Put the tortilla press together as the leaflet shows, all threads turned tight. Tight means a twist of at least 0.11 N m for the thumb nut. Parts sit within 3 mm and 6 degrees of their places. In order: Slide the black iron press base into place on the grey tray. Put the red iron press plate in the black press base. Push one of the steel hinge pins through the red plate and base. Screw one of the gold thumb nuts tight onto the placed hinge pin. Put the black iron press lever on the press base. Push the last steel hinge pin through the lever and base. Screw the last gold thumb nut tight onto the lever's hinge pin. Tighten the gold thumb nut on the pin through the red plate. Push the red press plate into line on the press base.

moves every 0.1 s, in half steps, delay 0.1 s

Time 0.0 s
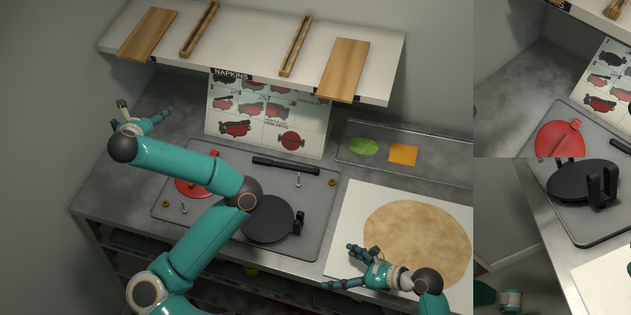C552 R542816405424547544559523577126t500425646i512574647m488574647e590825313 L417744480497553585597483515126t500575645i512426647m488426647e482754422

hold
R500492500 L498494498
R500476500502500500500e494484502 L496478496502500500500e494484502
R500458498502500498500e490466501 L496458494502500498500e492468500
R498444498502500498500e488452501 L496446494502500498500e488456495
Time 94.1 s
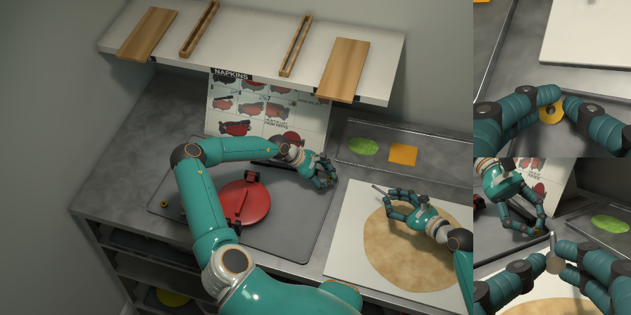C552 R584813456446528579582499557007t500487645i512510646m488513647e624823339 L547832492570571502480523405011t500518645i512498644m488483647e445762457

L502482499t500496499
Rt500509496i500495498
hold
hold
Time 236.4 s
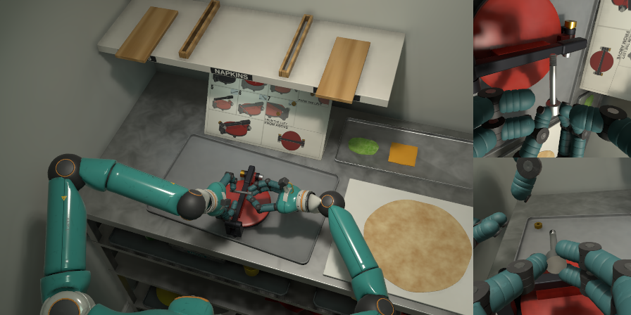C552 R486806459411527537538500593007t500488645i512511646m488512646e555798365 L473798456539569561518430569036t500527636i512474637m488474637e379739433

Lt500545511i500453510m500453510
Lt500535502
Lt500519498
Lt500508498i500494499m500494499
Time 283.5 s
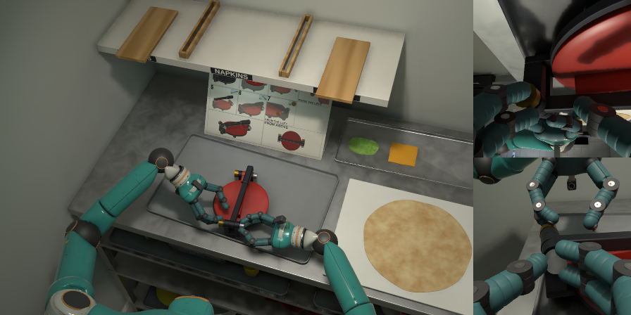C552 R479825444406510531531499595006t500488644i512511646m488512646e552819352 L461822454565569468548496587031t500527645i512474647m488484643e366806429

L501486506m500482504
L510480535m500498500
L515500545m500504499
L512522539m500507499
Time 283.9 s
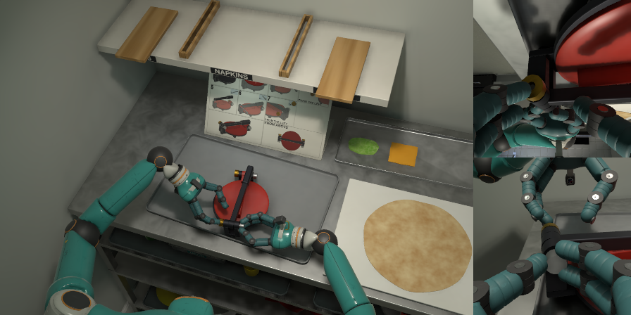C552 R479825444406511531531499595006t500488644i512511646m488512646e552819352 L462819458564569467549496587039t500527645i512474647m488468648e370804431

L504524516
L497514492
L494500481e479502494
L491492475
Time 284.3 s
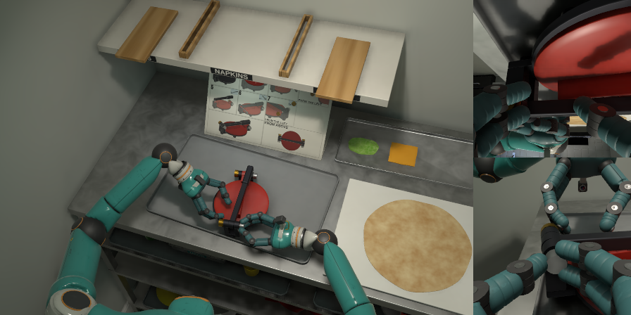C552 R479825444406511531531499595006t500488644i512511646m488512646e552819352 L462823460564569467549496587035t500527645i512474647m488476646e370805430

L491496471
L491504471m500493501
L491502473m500491502
L494494481m500487503
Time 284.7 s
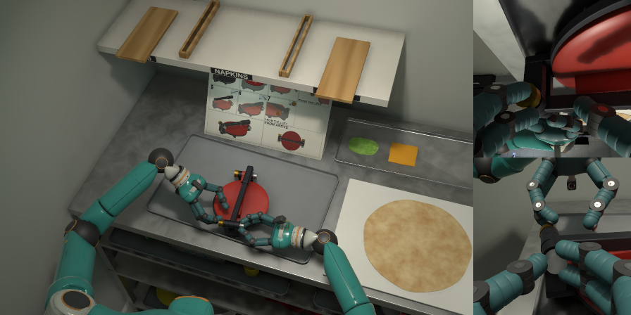C552 R479825444406510531531499595006t500488644i512511646m488512646e552819352 L461822454565569468548495587031t500527645i512474647m488484643e366806429

L503486508m500485504
L512482535m500495501
L513502545m500501500
L510524539m500504499
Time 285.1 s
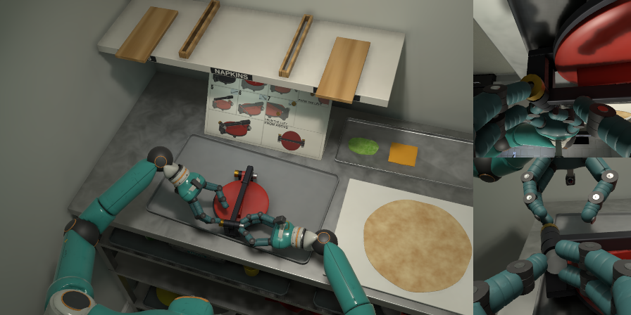C552 R479825444406510531531499595006t500488644i512511646m488512646e552819352 L462819457564569467549496587038t500527645i512474647m488470647e370803431

L504524516
L499512492
Rt500514494i500489496m500484493 L494500481m500501500
L491492475
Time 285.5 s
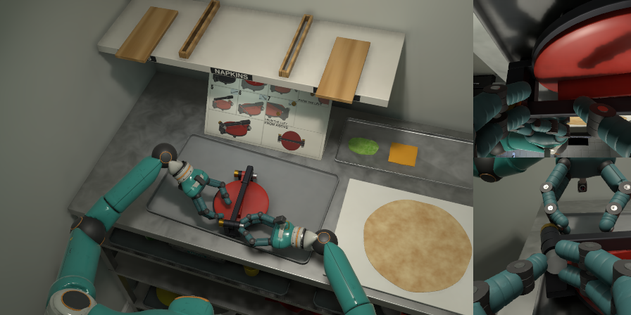C552 R479825444406511531531499595006t500488644i512511646m488512646e552819352 L462823460564569467549496587035t500527645i512474647m488476646e370805430

L491496471m500497501
L493504471m500494502
L493502473m500492502
L494494481m500487504
